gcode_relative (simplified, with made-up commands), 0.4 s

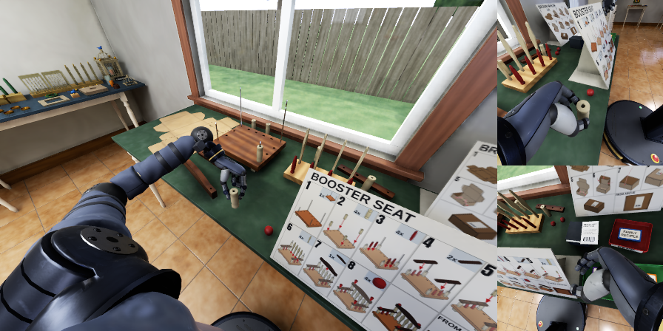R 375 -398 225, -20 73 -65, 85 -20 -49, 28, tips 15 25 124, 23 68 125, 7 68 126, -10 41 66, -21 39 60. L 404 263 110, -47 -30 -83, -52 85 -1, 12, tips 15 -27 124, 16 -63 125, 6 -45 63, -10 -42 57, -22 -42 51. Base. Head 31 42. Camera 122 43 563, 64 38 -67, 51 -86 0

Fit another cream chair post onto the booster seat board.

T1 G91 G1 X0.1 Y-0.1 Z2.1 A0.0 B0.0 C0.0 S27.2
T2 G91 G1 X0.1 Y0.1 Z2.6 A0.0 B0.0 C0.0 S0.0
T2 M100 (ring) 0.4 -1.7 -0.8
